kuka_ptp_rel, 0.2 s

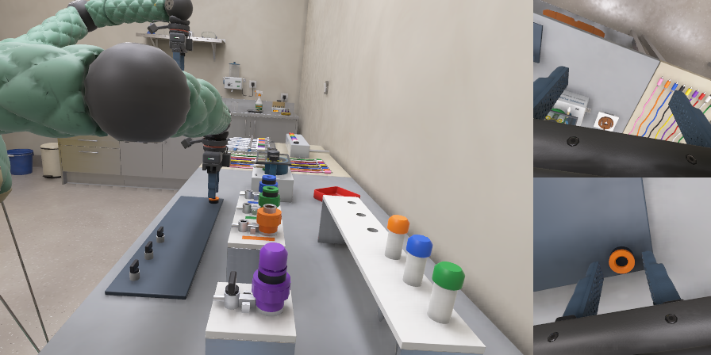R joints 93 18 -98 102 -89 82 -88, 688 122 42, 0 0 -100, 14 99 0, 43. L joints -8 119 27 121 -57 89 -140, 557 417 367, 0 0 -100, 0 100 0, 110. Torso joints 571. Base. Camera 700 -783 335, 15 95 -26, 99 -13 7

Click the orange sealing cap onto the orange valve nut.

R: PTP_REL {A1 -0.83, A2 -0.11, A3 -0.55, A4 -0.19, A5 -0.95, A6 -0.62, A7 0.04}
L: PTP_REL {A1 0.06, A2 -0.03, A3 -0.01, A4 0.06, A5 -0.01, A6 0.02, A7 0.04}
